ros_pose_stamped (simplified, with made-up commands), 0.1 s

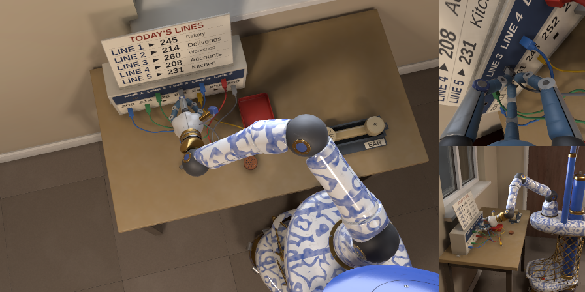R 577 391 129, 87 0 -49, -49 0 -87, 10, tips 0 -8 146, 14 8 146, -13 7 146. Base. Camera 76 387 1510, 24 -5 -97, -23 -97 -1
pose: {position: {x: 0.5772, y: 0.3912, z: 0.1288}, orientation: {x: -0.608, y: 0.612, z: -0.358, w: 0.357}}
gripper: {position: 0.0098}
thumb: {thumb_x: 0.0000, thumb_y: -0.0076, thumb_z: 0.1465}
index: {index_x: 0.0141, index_y: 0.0077, index_z: 0.1459}
middle: {middle_x: -0.0131, middle_y: 0.0075, middle_z: 0.1462}
base: {forward: 0.0000, left: 0.0000, turn_left: 0.000}

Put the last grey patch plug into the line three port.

pose: {position: {x: 0.5782, y: 0.3910, z: 0.1286}, orientation: {x: -0.608, y: 0.612, z: -0.358, w: 0.357}}
gripper: {position: 0.0084}
thumb: {thumb_x: 0.0000, thumb_y: -0.0026, thumb_z: 0.1465}
index: {index_x: 0.0148, index_y: 0.0083, index_z: 0.1462}
middle: {middle_x: -0.0139, middle_y: 0.0078, middle_z: 0.1465}
